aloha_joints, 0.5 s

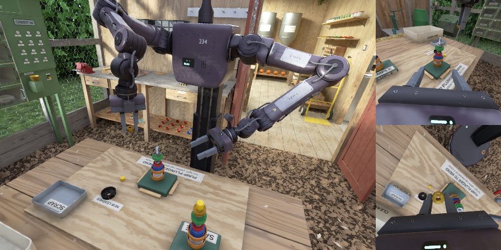R joints 113 16 -119 89 -68 22 -68, 510 -63 218, 0 -1 -100, -77 64 0, 29. L joints 30 83 -89 125 24 4 51, 409 161 144, 67 -66 -33, -70 -71 1, 70. Torso joints 833. Base. Camera 948 387 540, -80 -40 -45, -47 88 5
[0.524, 1.451, -1.551, 2.186, 0.413, 0.068, 0.889, 0.64, 1.968, 0.271, -2.071, 1.556, -1.192, 0.384, -1.191, 0.26, 0.833, 0.000, 0.000, 0.000]

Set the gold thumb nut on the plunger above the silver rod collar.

[0.524, 1.450, -1.551, 2.185, 0.414, 0.068, 0.888, 0.64, 1.959, 0.046, -2.076, 1.397, -1.157, 0.457, -1.443, 0.18, 0.833, 0.000, 0.000, 0.000]
